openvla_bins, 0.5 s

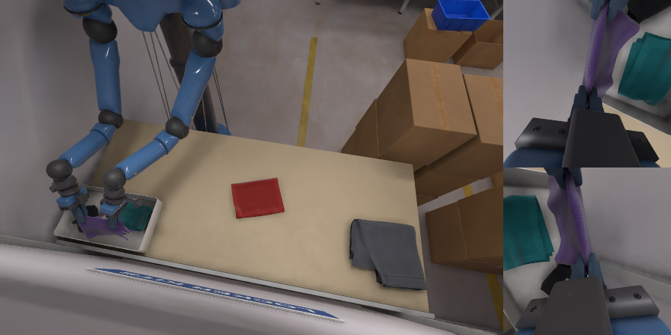R -684 206 967, 6 89 45, -14 46 -88, 10. L -552 227 957, -28 83 48, 14 -46 88, 9. Base. Camera 1186, 0 -42 -91

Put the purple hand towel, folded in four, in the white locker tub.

128 128 128 128 128 128 16 128 128 128 128 128 128 16 128 128 128
